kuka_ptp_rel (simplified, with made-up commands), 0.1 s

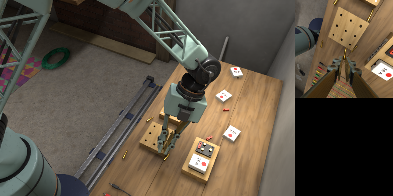R joints 52 32 108 -15 61 -64, 339 -530 106, -39 12 -91, 32 -91 -26, 9. Torso joints 50. Base. Camera -80 -690 886, 58 32 -75, 48 -88 0

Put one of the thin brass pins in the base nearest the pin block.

PTP_REL {A1 -2.79, A2 1.07, A3 -1.07, A4 -3.10, A5 2.54, A6 1.40}
GRIP(0.0)
